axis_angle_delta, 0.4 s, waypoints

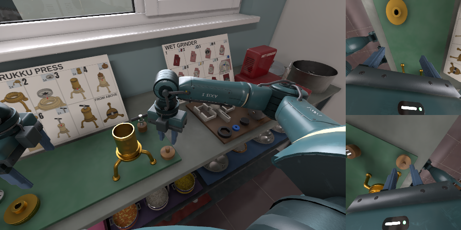R 424 -198 98, 1 0 -100, -79 -61 0, 34. L 455 146 165, 0 0 -100, 92 -40 0, 94. Base. Camera 103 -41 514, 66 -36 -66, -48 -88 0

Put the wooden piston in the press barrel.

right position: 0.1 -0.1 -0.1; rotation: 0.20 0.07 0.98 0.1
left position: -0.3 8.7 -5.0; rotation: 0.01 0.00 1.00 42.9
base: 0.0 0.0 0.0
